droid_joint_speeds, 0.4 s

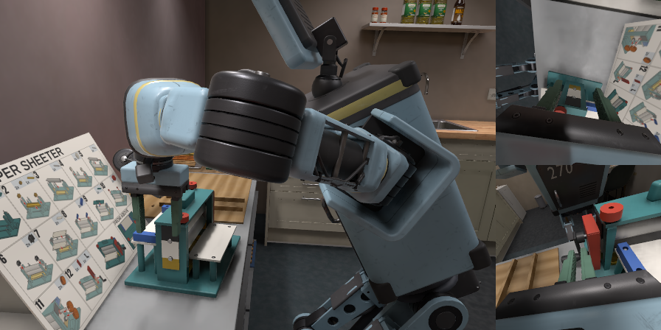R joints 127 -3 -146 46 -1 115 -145, 462 -74 110, -91 11 -40, 12 99 1, 10. L joints 149 51 -114 115 -73 83 -37, 454 246 173, -1 0 -100, 100 -10 -1, 60. Torso joints 377. Base. Camera 256 834 471, 5 -96 -27, -100 -6 3

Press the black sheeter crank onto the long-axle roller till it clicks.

[0.01, 0.02, 0.00, 0.03, -0.01, -0.01, -0.01, 0.91, 0.00, 0.00, 0.00, -0.01, 0.00, 0.00, 0.00, 0.46, 0.000, 0.000, 0.000, 0.000]
